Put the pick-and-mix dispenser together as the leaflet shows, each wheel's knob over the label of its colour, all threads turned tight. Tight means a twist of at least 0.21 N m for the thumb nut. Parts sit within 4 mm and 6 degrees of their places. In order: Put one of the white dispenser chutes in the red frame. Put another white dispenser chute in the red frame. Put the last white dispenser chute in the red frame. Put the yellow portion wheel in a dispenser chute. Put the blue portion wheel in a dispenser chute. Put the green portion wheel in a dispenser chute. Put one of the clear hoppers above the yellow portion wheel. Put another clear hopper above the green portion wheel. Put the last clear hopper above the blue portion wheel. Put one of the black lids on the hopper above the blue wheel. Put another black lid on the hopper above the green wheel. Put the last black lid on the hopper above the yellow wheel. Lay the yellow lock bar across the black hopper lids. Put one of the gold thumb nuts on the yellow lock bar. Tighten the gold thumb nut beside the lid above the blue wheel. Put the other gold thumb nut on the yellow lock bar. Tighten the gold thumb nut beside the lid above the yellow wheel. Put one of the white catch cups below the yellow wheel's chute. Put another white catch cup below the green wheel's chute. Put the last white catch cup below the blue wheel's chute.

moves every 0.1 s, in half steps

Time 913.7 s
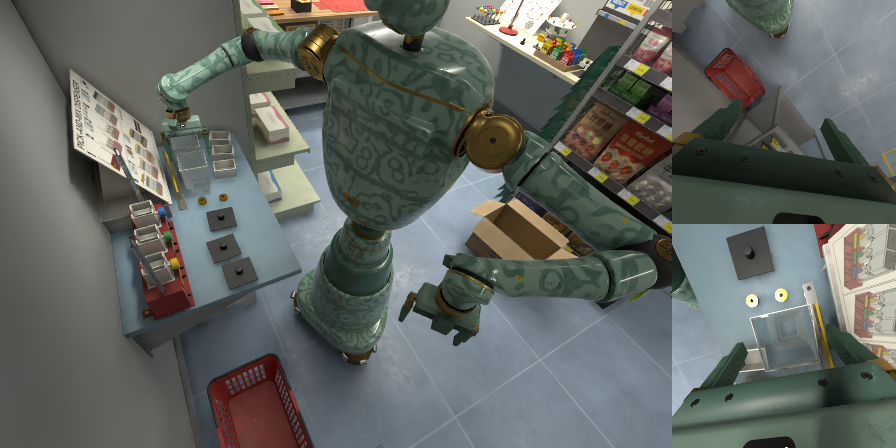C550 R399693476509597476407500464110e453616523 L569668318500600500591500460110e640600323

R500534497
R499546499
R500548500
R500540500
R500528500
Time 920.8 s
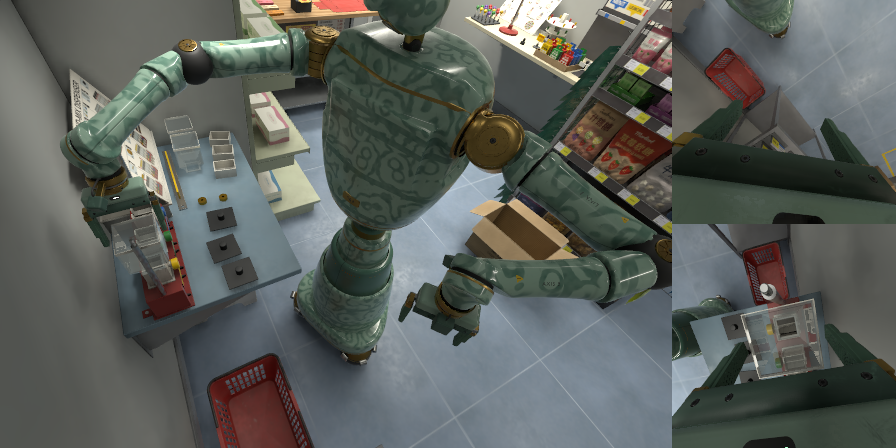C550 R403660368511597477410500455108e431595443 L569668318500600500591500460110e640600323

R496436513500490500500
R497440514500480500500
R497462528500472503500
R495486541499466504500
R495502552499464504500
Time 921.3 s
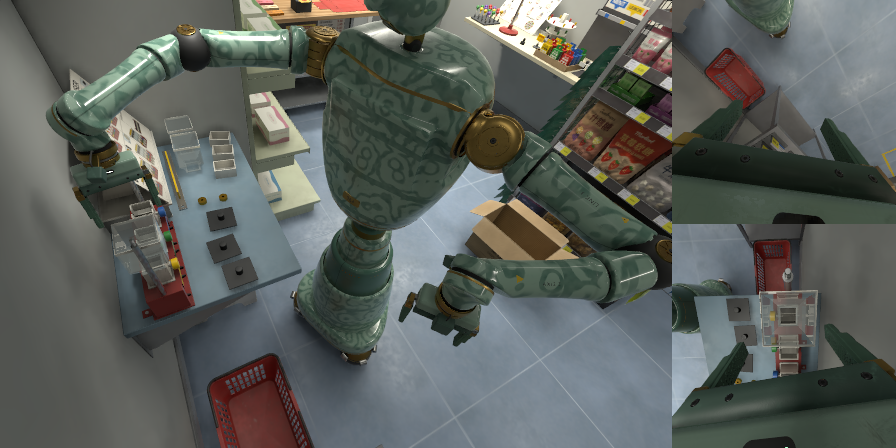C550 R402650375513597479423497437108e429590449 L569668318500600500591500460110e640600323

R496510557497462503500e489502547
R496514559499462504500
R495516561499462504500
R495518564500462503500
R495518564500462503500
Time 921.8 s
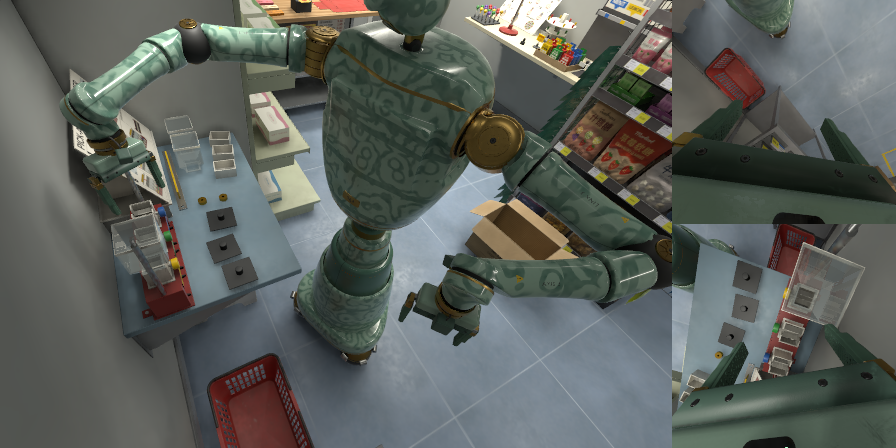C550 R401654390516597483449493414108e427592461 L569668318500600500591500460110e640600323

R492518564499462504500
R492518564499464504500
R493518562497464503500
R495518564497462503500
R493520565499462504500
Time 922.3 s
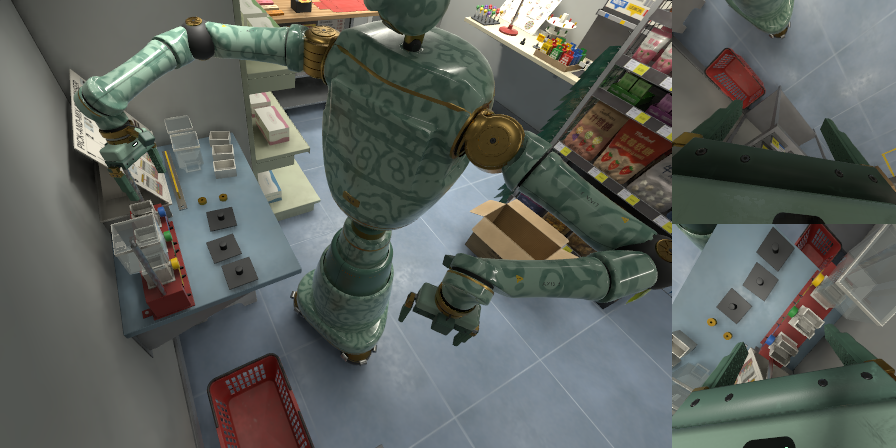C550 R399659407518598486482490402108e427596474 L569668318500600500591500460110e640600323

R493518562499464504500
R493518562499464504500
R492518564499464504500
R493520565499462504500
R492518564499462504500
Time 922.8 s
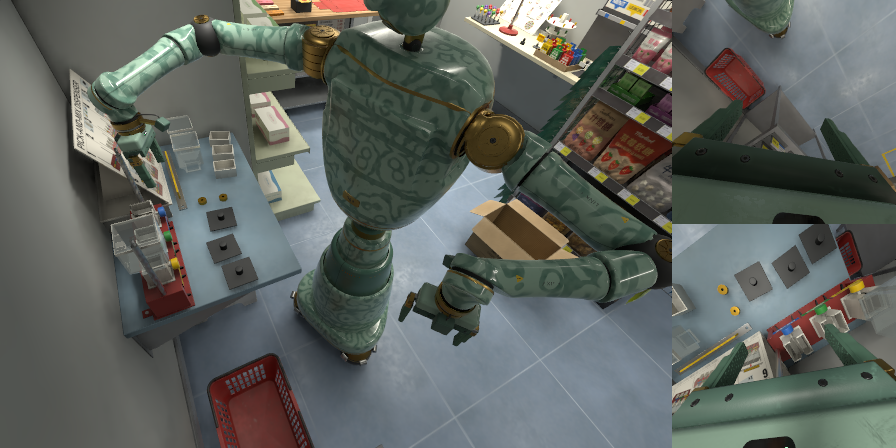C550 R397664424517598491517488402108e428598486 L569668318500600500591500460110e640600323

R493520565499462504500
R493518562499464504500
R492518564499464504500
R492518564500462506500
R493520562500462506500
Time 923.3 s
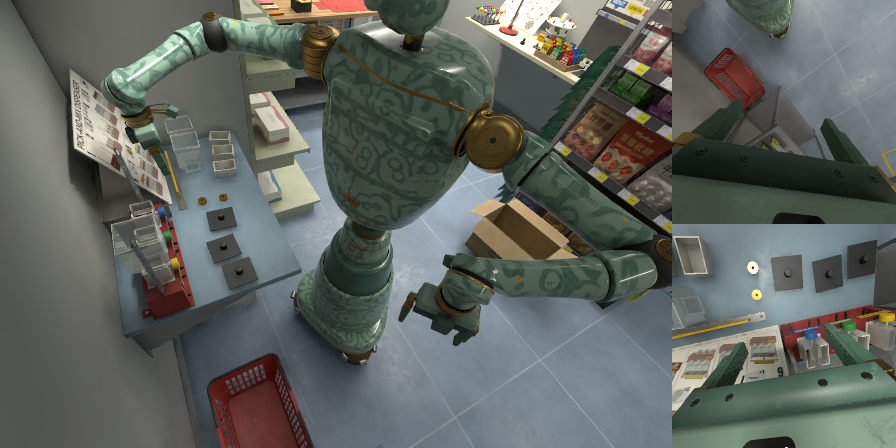C550 R395669440515599495549488414108e432600496 L569668318500600500591500460110e640600323

R492520564499462504500
R491518562499464504500
R492518564499462504500
R492518564499462504500
R493518562499464504500
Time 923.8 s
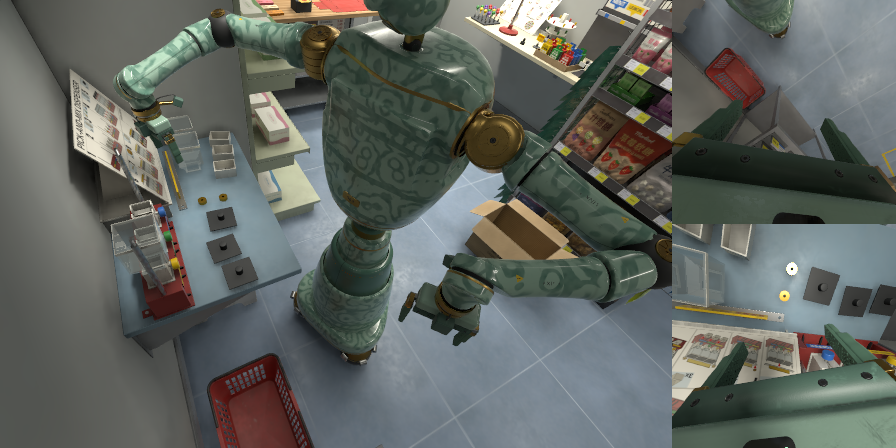C550 R392674457512599498576489436108e436600505 L569668318500600500591500460110e640600323

R492520564499462504500
R492520564499462504500
R492520564499462504500
R491518562497462506500
R491518562497462506500
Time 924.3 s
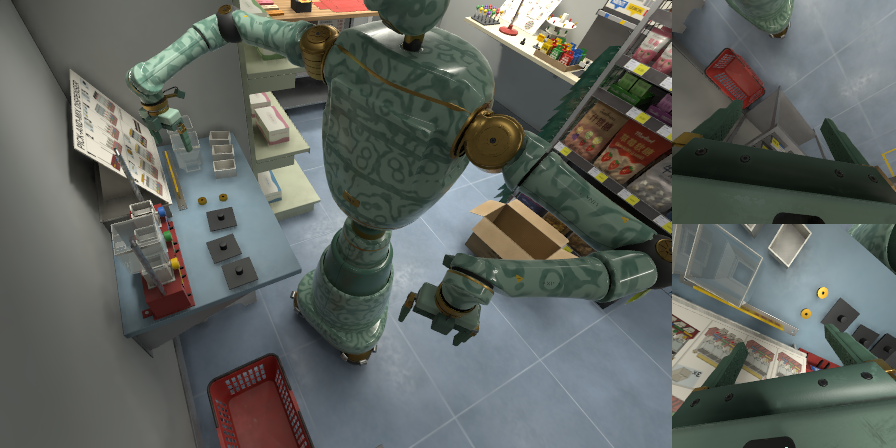C550 R390680473509600500594492466108e440599512 L569668318500600500591500460110e640600323

R492518564500462506500
R492518561500464506500
R492520561499464504500
R492520561499464504500
R492520558497462506500
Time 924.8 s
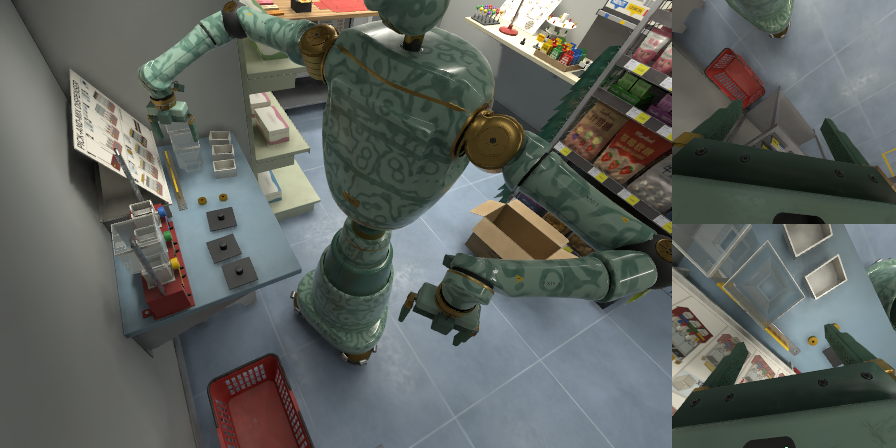C550 R388685489504600501600496499108e443598517 L569668318500600500591500460110e640600323

R492522558497462506500
R494522554499462504500
R494526548499464504500
R494528542499466504500
R495526530499472504500
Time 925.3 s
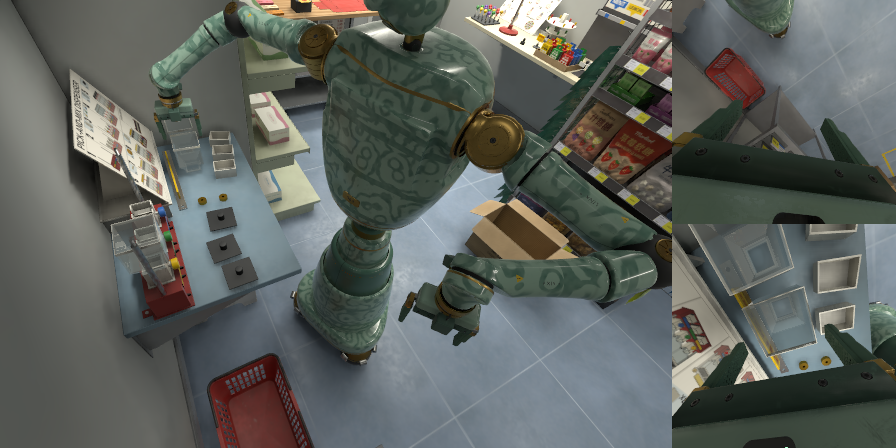C550 R386692502501600500595500531108e445598518 L569668318500600500591500460110e640600323

R498520516499480504500
R499510504500490503500
R500504500
R500500500500500500500
hold
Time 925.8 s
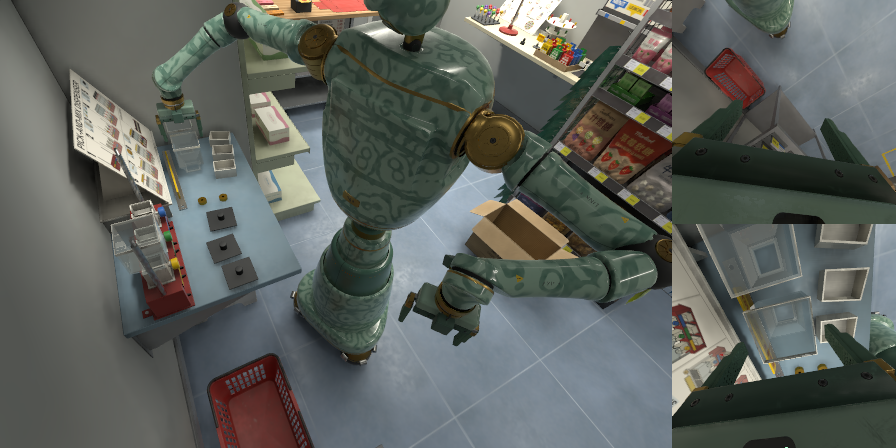C550 R386694503499600500593501538108e444599518 L569668318500600500591500460110e640600323

hold
hold
R500516500
R499534501
R499544501
R500542500
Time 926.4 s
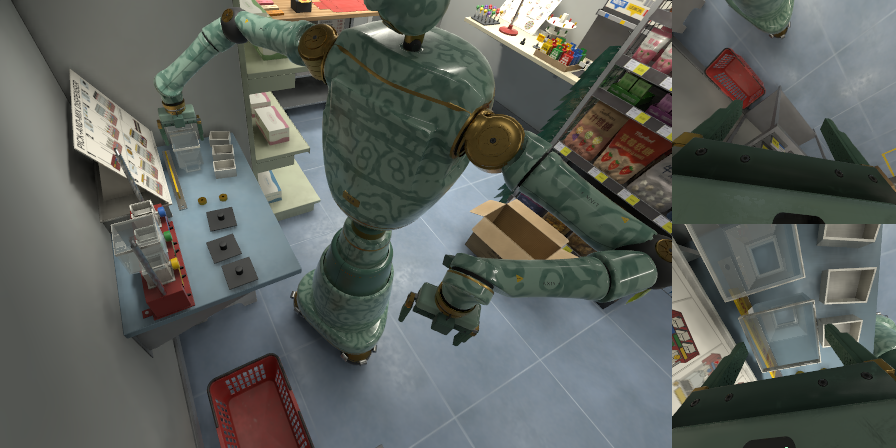C550 R385700503499600499593501538108e443602515 L569668318500600500591500460110e640600323

R503536500
R501524501
R500514500
hold
hold
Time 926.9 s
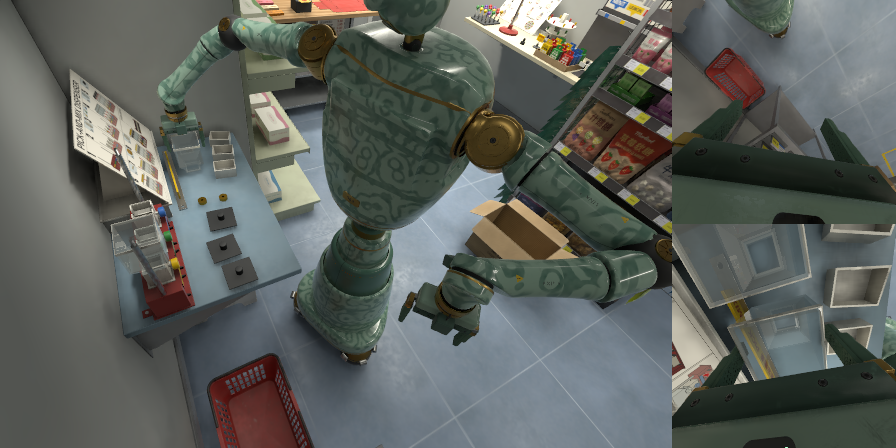C550 R386706503499600499593501538108e441605512 L569668318500600500591500460110e640600323

hold
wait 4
R501498499501500499460
R500498500501500499460
R499500499500500500460
R500500500500500500490
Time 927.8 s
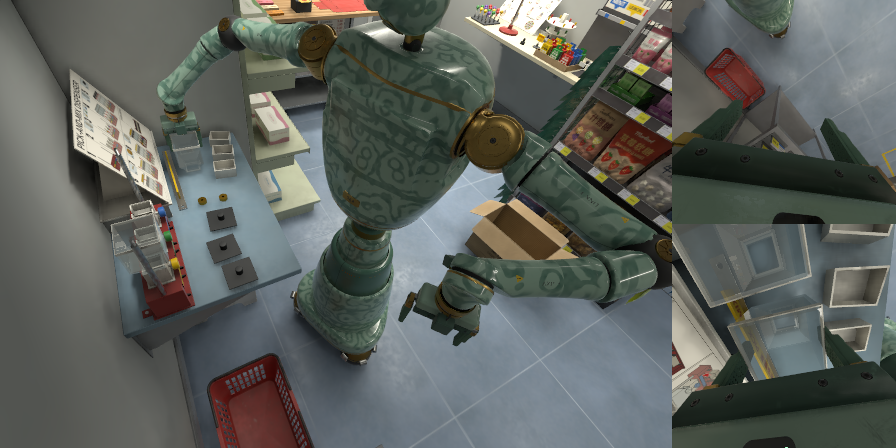C550 R386706503500600500593500538090e441605512 L569668318500600500591500460110e640600323

R500490500500500500490
R500474500499498501490
R503454489
R512442469500500500500
R521442441
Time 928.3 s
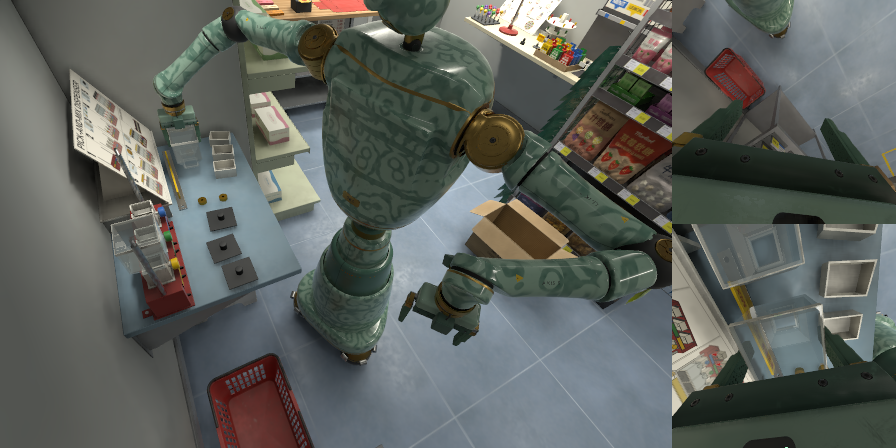C550 R387696499499600500592501538090e443600516 L569668318500600500591500460110e640600323

R527450418499498499500
R530456404
R530460401
R531460400499498499500
R533460399
